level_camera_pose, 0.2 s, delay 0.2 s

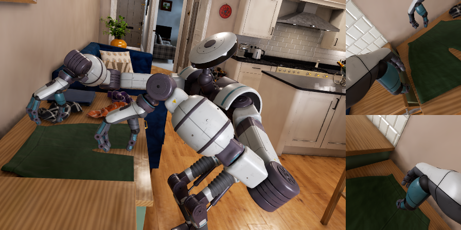R -431 448 945, 1 100 -1, -83 0 -55, 55, tips 22 20 153, 30 94 154, 6 95 154. L -119 422 762, 0 100 0, 99 0 12, 50, tips 22 -23 153, 30 -93 155, 6 -94 154. Base. Camera 1436, 5 35 93, 99 -15 0
R392612486501600499417500445055t500500500i500500500m500500500 L470605440500600500599500512050t500500500i500500500m500500500 B500500500

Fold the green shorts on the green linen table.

R387619471499600499413499450050t499503500i500498501m500499500 L474611441501600500600499499050i500499500m500501501
